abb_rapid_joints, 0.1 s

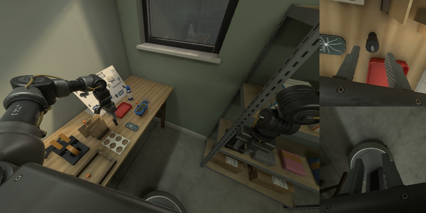R joints 111 43 -119 129 -70 3 12, 420 -290 241, 0 0 -100, -34 -94 0, 31. L joints 85 52 -108 76 -68 2 97, 536 482 109, 0 0 -100, 31 95 0, 43. Torso joints 828. Base. Camera 129 19 726, 68 17 -71, 24 -97 0
T_ROB_R: MoveAbsJ [110.9,43.3,-118.6,128.8,-70.1,3.1,12.2], vmax, fine, tool0;
T_ROB_R: g_MoveTo 30.7;
T_ROB_L: MoveAbsJ [84.8,51.6,-107.9,75.7,-68.0,2.2,96.9], vmax, fine, tool0;
T_ROB_L: g_MoveTo 42.7;
Set_torso [828.4];
Set_base [0.0,0.0,0.0];

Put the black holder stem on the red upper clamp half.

T_ROB_R: MoveAbsJ [110.9,43.2,-118.6,128.7,-70.1,3.2,12.1], vmax, fine, tool0;
T_ROB_L: MoveAbsJ [81.3,50.4,-107.2,72.7,-66.1,1.9,100.2], vmax, fine, tool0;
Set_base [0.2,0.0,0.0];
